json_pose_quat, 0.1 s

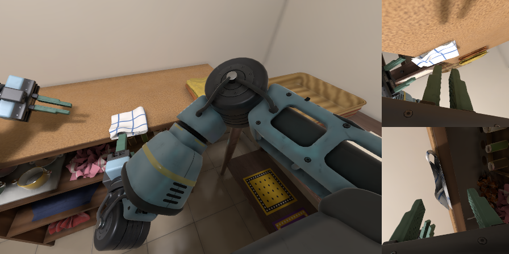R 525 69 858, 99 0 -14, -14 0 -99, 65. L 679 224 927, -3 -87 -50, 78 -34 53, 13. Base. Head -19 45. Camera 227 -26 1191, 67 -23 -70, -32 -95 0
{"right": {"position": [0.525, 0.069, 0.858], "rotation": [0.465, -0.532, 0.533, -0.465], "gripper": 0.065}, "left": {"position": [0.679, 0.224, 0.927], "rotation": [0.447, 0.785, 0.364, -0.229], "gripper": 0.013}, "base": [0.000, 0.000, 0.000], "head": [-0.329, 0.781]}

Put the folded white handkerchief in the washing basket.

{"right": {"position": [0.546, 0.065, 0.858], "rotation": [0.456, -0.540, 0.542, -0.454]}, "head": [-0.326, 0.781]}
